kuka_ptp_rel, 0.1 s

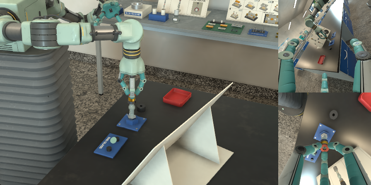R joints 106 37 -111 76 -105 99 -157, 587 -281 136, 0 0 -100, 95 -32 0, 21, tips 0 -18 147, 16 9 147, -16 9 147. L joints 26 48 0 129 -94 74 -149, 415 154 265, 30 -94 -19, -93 -24 -27, 142, tips 0 82 147, 71 -41 147, -71 -41 147. Torso joints 351. Base. Camera 794 -1396 785, -14 86 -50, 99 16 0

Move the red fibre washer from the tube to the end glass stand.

R: PTP_REL {A1 1.01, A2 1.08, A3 -0.43, A4 0.08, A5 0.02, A6 0.88, A7 -0.51}
R: GRIP(5.5)
L: PTP_REL {A1 0.01, A2 0.00, A3 -0.01, A4 0.04, A5 -0.03, A6 -0.01, A7 0.05}
